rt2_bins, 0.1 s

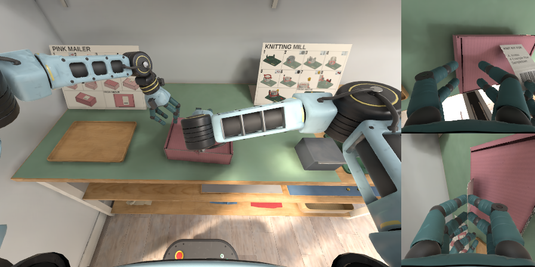R 511 -10 967, 76 -8 -64, -64 6 -76, 0, tips 18 -6 130, 19 5 130, -19 5 129, -19 -7 130. L 555 122 936, -4 -29 -95, -10 -95 30, 34, tips 19 25 131, 19 -25 131, -19 -25 131, -19 25 131. Base. Head 0 51. Camera 130 2 1367, 63 0 -78, 0 -100 0

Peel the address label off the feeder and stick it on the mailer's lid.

0 123 129 121 127 130 130 255 128 128 128 128 128 128 128 128 128 128 128 128 129 113 127 136 126 130 177 128 128 128 128 128 128 128 128 128 128 128 128 128 128 128 128 128
